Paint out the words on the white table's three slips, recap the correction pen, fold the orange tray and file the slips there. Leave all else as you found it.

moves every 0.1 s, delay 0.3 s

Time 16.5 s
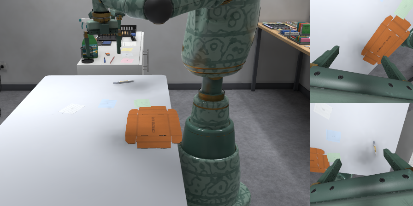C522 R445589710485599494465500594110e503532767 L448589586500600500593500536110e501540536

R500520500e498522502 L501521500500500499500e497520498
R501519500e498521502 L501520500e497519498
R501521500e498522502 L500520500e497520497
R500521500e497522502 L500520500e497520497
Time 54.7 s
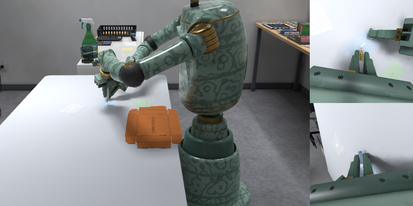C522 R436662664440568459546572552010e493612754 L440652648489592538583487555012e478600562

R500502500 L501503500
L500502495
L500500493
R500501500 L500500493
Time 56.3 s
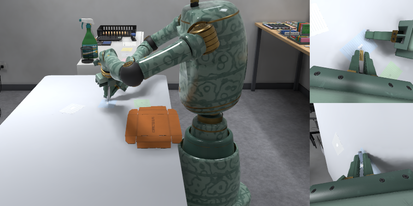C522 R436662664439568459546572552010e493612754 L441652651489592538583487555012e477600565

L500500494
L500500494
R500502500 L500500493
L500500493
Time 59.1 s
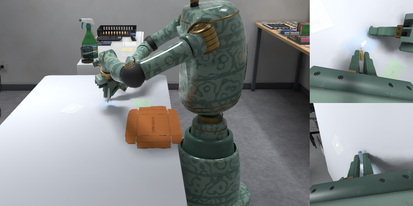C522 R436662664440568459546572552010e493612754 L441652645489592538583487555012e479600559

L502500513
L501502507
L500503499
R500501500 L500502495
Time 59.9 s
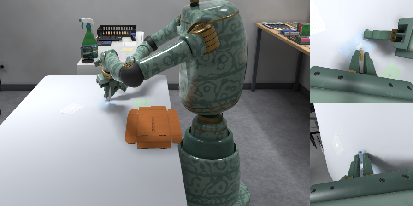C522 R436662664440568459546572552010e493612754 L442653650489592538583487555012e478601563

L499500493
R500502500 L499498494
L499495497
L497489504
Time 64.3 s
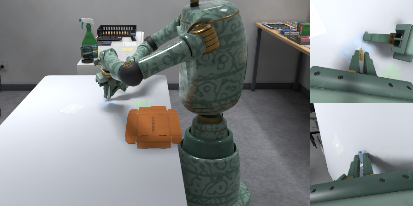C522 R436662664439568459546572552010e493612754 L441652652489592538583487555012e477600565

L501500495
L500500495
L500498495
L500496496
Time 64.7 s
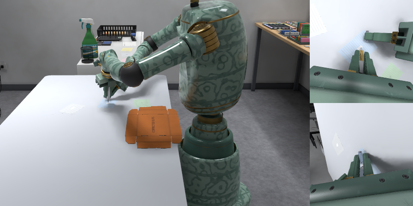C522 R436662664439568459546572552010e493612754 L441653650489592539583487555012e477601564

hold
R501501500 L500498500
L500499500
R500502500
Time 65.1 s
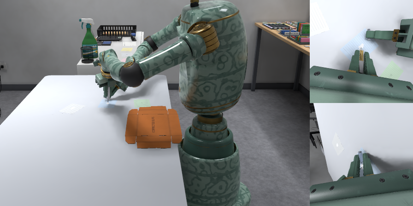C522 R436662664439568459546572552010e493612754 L441652649489592538583487555012e478600562

hold
L500500501
L501500506
L502500509
L502502505
R500501500 L501504499
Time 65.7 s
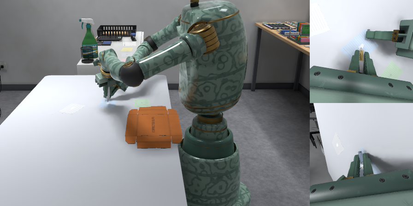C522 R436662664439568459546572552010e493612754 L441652650489592538583487555012e477600563

L500503496
L500500495
L500498495
R500502500 L499495496
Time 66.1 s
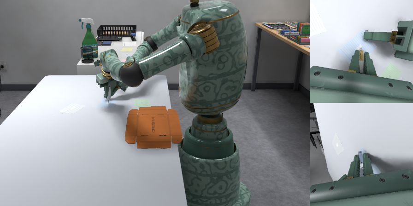C522 R436662664440568459546572552010e493612754 L441653651489592538583487555012e477601564

L497489499
L496485502
L495485503
L496488503
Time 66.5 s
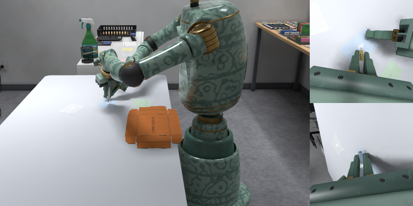C522 R436662664440568459546572552010e493612754 L441650649489592538583487555012e477599562

L498493502
hold
hold
R506487500501497499500 L505486499500500499500
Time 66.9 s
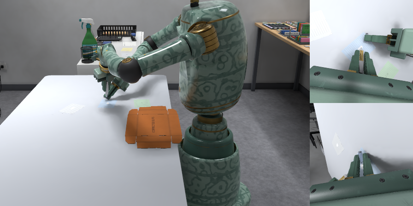C522 R436662664440568459546572552010e493612754 L439645650489592538583487555012e476596564

R513474499500493499500e496482511 L512474499
R522477498500488500500e500480515 L522480500500500497500
R530488498500484500500e506484516 L530493501501501496500
R534494498500482500500e508486516 L533499500501501496500
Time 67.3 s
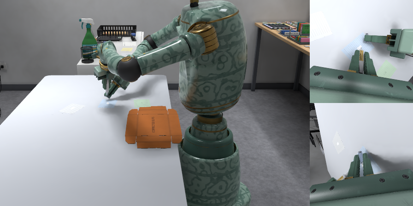C522 R438656664442569456544571554010e493608756 L441640650489592538582486555012e475593562

R535495498499481500500e508487515 L534500500501500495500
R535495498499481500500e506486514 L534500500501500495500
R536496498500481499500 L534500500501500495500
R535495498500481499500 L534500500501500495500
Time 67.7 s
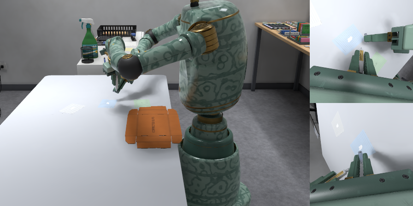C522 R452653663455569443528572564010e496602763 L455638650495592540582481554012e477592559

R535495498500481500500 L534500500501500495500
R535497499500482500500 L533501500501501496500
R533500500500483500500 L530504500501501496500
R524509499500487499500 L522512500
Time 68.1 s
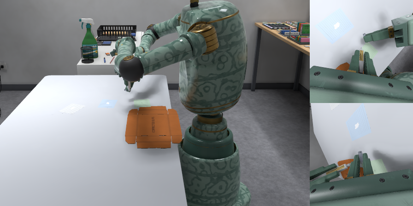C522 R468651662472569433509572569010e498596768 L470638650501591541580474554012e478593556

R513518499500493499500 L513519500500500498500
R506514500500497500500 L505514500
L502505500
hold
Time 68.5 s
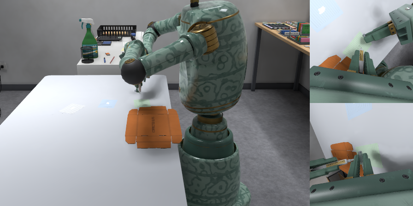C522 R478655662486569429497571570010e498595769 L480643650506591542579471554012e480597555

R500500500
R500502500
R500510501
R500516502
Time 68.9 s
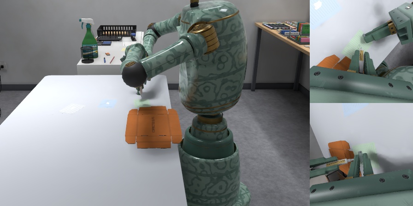C522 R479656662486569429496571570010e499596769 L480645650506591542579470554012e480598555

R500512501
R500505501
R500502500
hold
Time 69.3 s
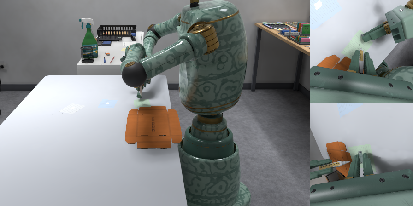C522 R478661662486569429496572570010e499598768 L480645650506591542579470554012e480598555

L500500500
R501500500
hold
hold
hold
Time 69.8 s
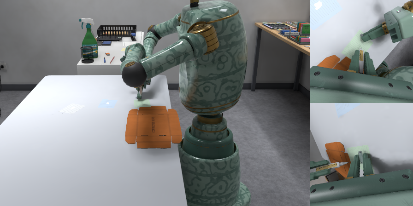C522 R478662662486569429496571570010e499599768 L480645650506591542579470554012e480598555

R500500500
R500501500
hold
R501502500
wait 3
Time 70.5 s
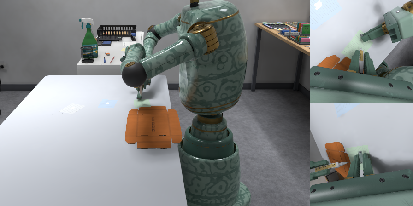C522 R478662662486569429496572570010e499599768 L480645650506591542579470554012e480598555

L500506501
L500513503
L500515503
L499513503
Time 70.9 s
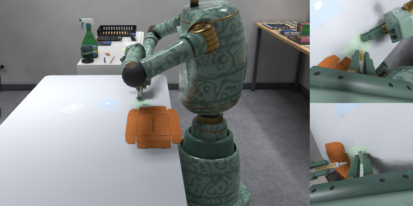C522 R478662662486568428496572570010e499599768 L480646650506591541579470554012e480599555

L500508502
hold
hold
hold
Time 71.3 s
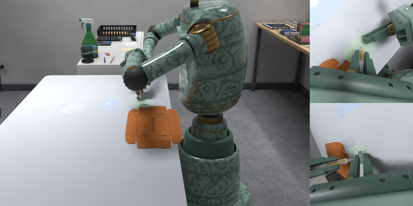C522 R478662662486568428496572570010e499599768 L480651651506591541579470554012e481602556

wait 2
L500501500
L500502501
L500502502
L500502502
L499502502
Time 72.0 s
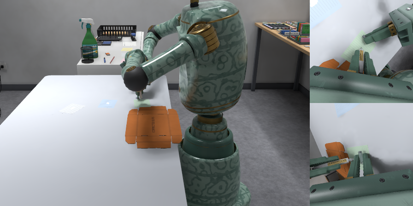C522 R478662662486568428496572570010e499599768 L480652651506591542579470554012e481603556

L499502502
L500502502
L500503501
L500500499
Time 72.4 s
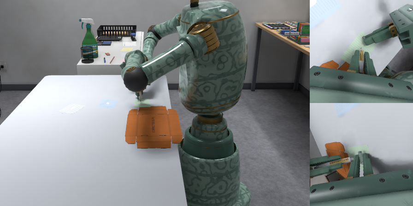C522 R478662662486568428496572570010e499599768 L479653652506591542579470554012e481603557

hold
hold
hold
hold
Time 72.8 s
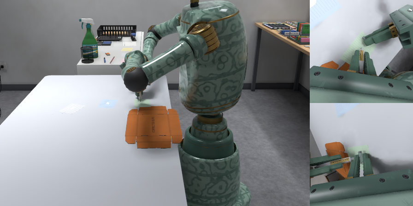C522 R478662662486568428496572570010e499599768 L479653652506591542579470554012e481603557

hold
L502500497
L502501494
L502501492500499500500
L502501492
L501500492
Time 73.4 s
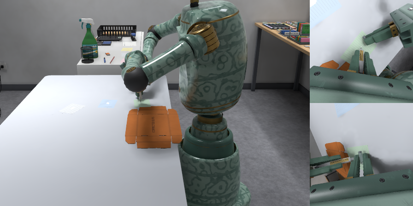C522 R478662662486568428496572569010e499599768 L480653651506591542579470554012e481603557

L501500493
L501498494
L501496497
L500497505
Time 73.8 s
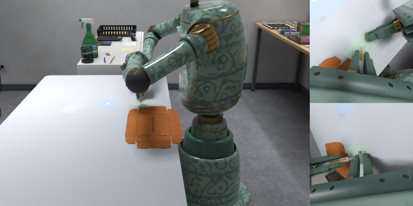C522 R478662662486568428496572570010e499599768 L480653648505591542579470554012e483603553

L499499512
L499500515
L499500514
L500501507
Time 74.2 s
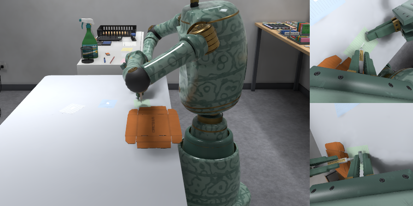C522 R478662662486569429496572570010e499599768 L480652649506591542579470554012e482603554

L500503500
L501502495
L501501492
L501500492
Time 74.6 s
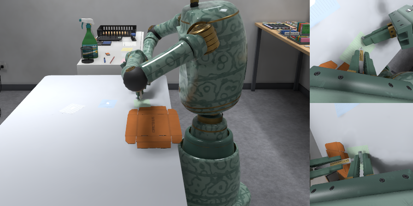C522 R478662662486568428496572569010e499599768 L480653653506591542579470554012e481603558

L502500492
L502500492
L502500493
L501498494
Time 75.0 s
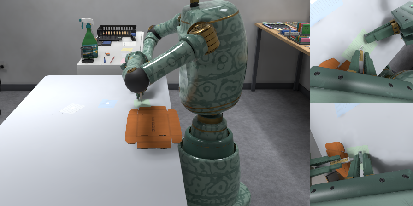C522 R478662662486568428496572570010e499599768 L480653649505591542579470554012e483603554

L500496497
L500497505
L500499512
L499500515
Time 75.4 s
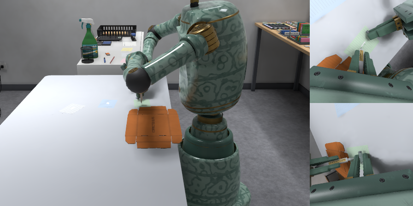C522 R478662662486568428496572570010e499599768 L480653647505591542579470554012e484602552

L498500514
L499501507
L500503499500500501500
L501502495
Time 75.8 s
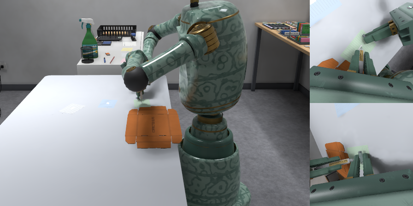C522 R478662662486568428496572570010e499599768 L480652652506591542579470554012e481603556

L502501493
L502500492
L502500492
L501500492
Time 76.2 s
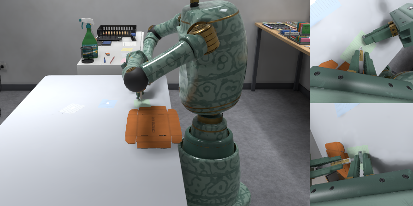C522 R478662662486568428496572570010e499599768 L480653651505591542579471554012e482603556

L501500493
L502498494
L501496496
hold
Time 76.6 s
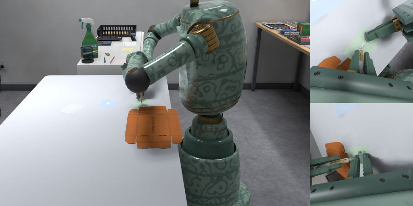C522 R478662662486568428496572570010e499599768 L481653648505591542579471554012e483603553

hold
L500499500
hold
hold
hold
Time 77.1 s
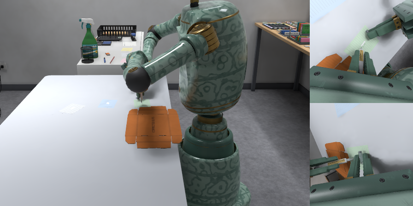C522 R478662662486568428496572570010e499599768 L481652647505591542579471554012e483602552

L500500506
L500500513
L499500515
L499500514
L500502507
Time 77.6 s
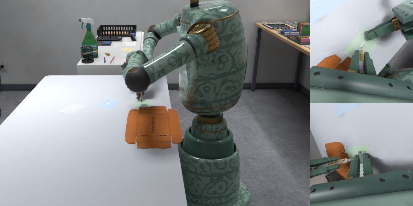C522 R478662662486569429496572570010e499599768 L481652649505591541579471554012e482602554

L500503499
L501502495
L502501493
L502500492
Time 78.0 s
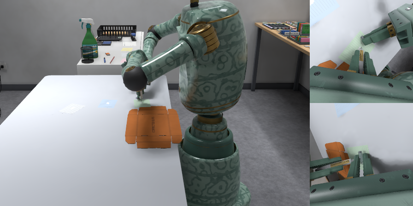C522 R478662662486568428496572569010e499599768 L480653652505591541579471554012e481603557

L501500492
L501500493
L501500493
L501498494
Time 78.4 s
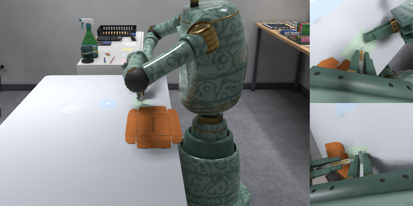C522 R478662662486568428496572570010e499599768 L481653650505591542579471554012e482603555

L501496497
L500497505
L499499512
L499499514
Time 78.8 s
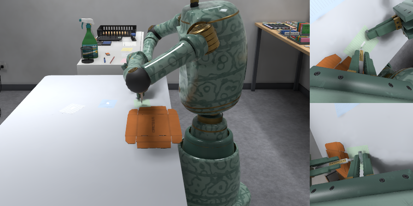C522 R478662662486569428496572570010e499599768 L481653647505591542579471554012e483602552

L500500513
L500502507
L500503500
L501502495
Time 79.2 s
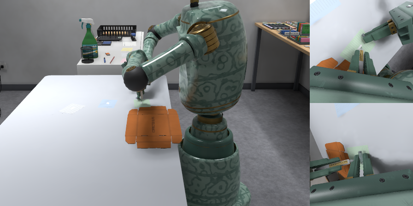C522 R478662662486568428496572570010e499599768 L481652652505591541579471554012e481603557

L502501493
L502500492
L501500493
L501500493
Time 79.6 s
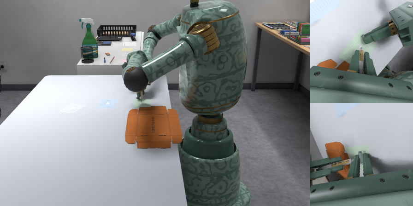C522 R478662662486568428496572570010e499599768 L481653651505591542579471554012e482603556

L501500493
L501498494
L501496497
L500497504
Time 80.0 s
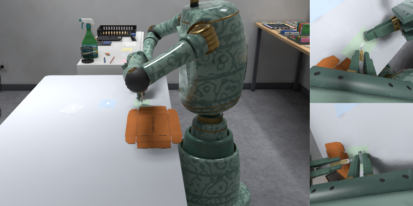C522 R478662662486568428496572569010e499599768 L481653648505591542579471554012e483603554

L499499511
L499499515
L499500514
L500502507
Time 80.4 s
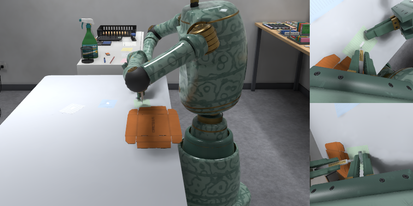C522 R478662662486569429496572570010e499599768 L481652649505591541579471554012e482602554

L501503499
L501502494
L501501492
L502500492
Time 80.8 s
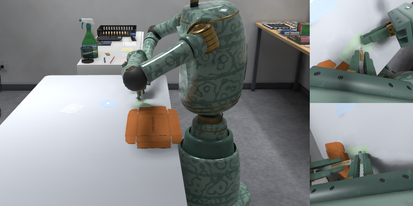C522 R478662662486568428496572569010e499599768 L481653653505591541579471554012e481603558

L502500492
L501500492
L501500492
L501498494
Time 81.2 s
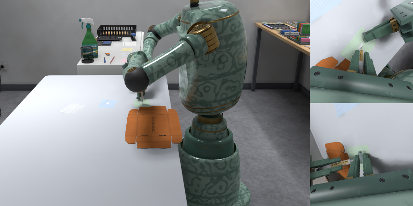C522 R478662662486568428496572570010e499599768 L482653650505591542579471554012e482603555

L501496496
hold
hold
L500499500
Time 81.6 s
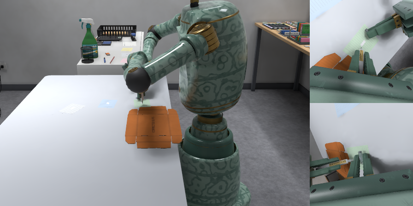C522 R478662662486568428496572570010e499599768 L482653646505591542579471554012e484602551

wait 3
L500500507
L500500513
L499500516
L499500514
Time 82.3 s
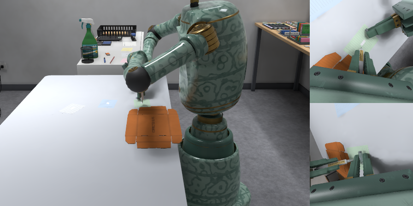C522 R478662662486569428496572570010e499599768 L482652646505591542579471554012e483602551

L499501507
L500503500
L501503495
L502501492
